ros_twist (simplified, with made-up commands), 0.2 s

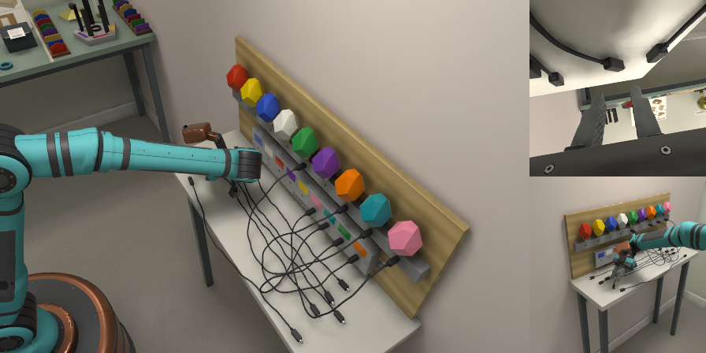R 666 291 873, -47 68 -56, -82 -57 0, 28. Camera 682 -624 1761, 13 68 -72, 98 -18 0

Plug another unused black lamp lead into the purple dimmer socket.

twist: {linear: {x: -0.003, y: 0.005, z: -0.013}, angular: {x: 0.00, y: 0.00, z: 0.00}}
gripper: {position: 0.028}
